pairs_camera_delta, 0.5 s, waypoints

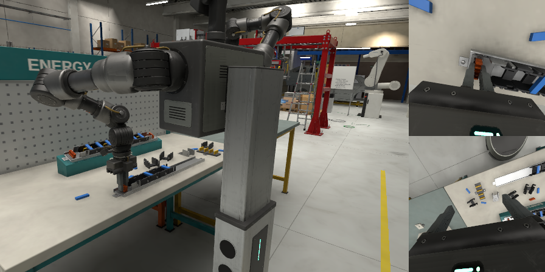R 138 -301 1424, -4 97 23, -64 15 -75, 110. L -325 203 1027, -4 97 23, 56 -17 81, 12. Base. Camera 476, 4 -97 -23

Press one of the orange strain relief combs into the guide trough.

R: position x=+0 y=+0 z=+0 | L: position x=-1 y=+9 z=+3 grip=-12 | base forward=+0 left=+0 turn_left=+0.0
